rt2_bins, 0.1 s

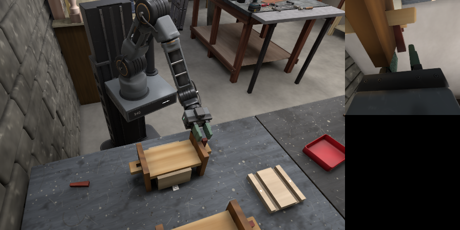R 566 37 142, 94 -28 -22, 27 96 -7, 30. Base. Camera 909 -350 715, -59 42 -69, 56 83 3

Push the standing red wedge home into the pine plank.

0 128 128 131 129 131 128 175 128 128 128
